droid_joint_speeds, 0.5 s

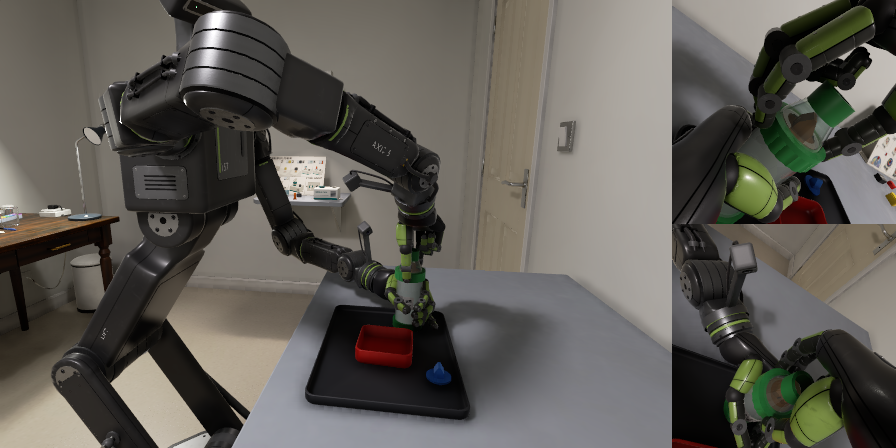R joints 99 42 -115 98 116 -38 -36, 479 -106 120, 0 0 -100, 24 97 0, 48, tips 15 15 124, 24 78 125, 6 79 125, -10 43 56, -22 42 51. L joints 19 7 -49 84 18 -9 85, 490 -151 62, 11 -98 -15, -99 -11 0, 2, tips 15 -30 121, 20 -48 123, 4 -46 121, -12 -48 122, -27 -85 110. Torso joints 443. Base. Camera 435 -788 345, -13 97 -20, 99 14 0

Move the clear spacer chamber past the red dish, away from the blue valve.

[-0.31, -0.48, 0.42, -0.92, 0.45, -1.37, -1.90, 0.66, 0.000, 0.000, 0.000, 0.000, 0.000, 0.000, 0.000, 0.000, 0.000, 0.000, 0.000, 0.000, 0.000, 0.000, 0.000, 0.00, 0.00, 0.00, 0.00, 0.00, 0.00, 0.00, 1.00, 0.000, 0.000, 0.000, 0.000, 0.000, 0.000, 0.000, 0.000, 0.000, 0.000, 0.000, 0.000, 0.000, 0.000, 0.000, -0.001, 0.000, 0.000, 0.000]
